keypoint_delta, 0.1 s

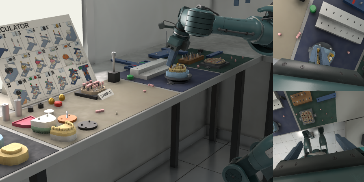R 473 262 2058, 0 100 0, 61 0 79, 110. L 138 473 1791, -29 94 16, 50 0 87, 10. Base. Camera 553, 0 31 95, 100 0 0

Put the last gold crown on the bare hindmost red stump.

L500504500498500496502500504
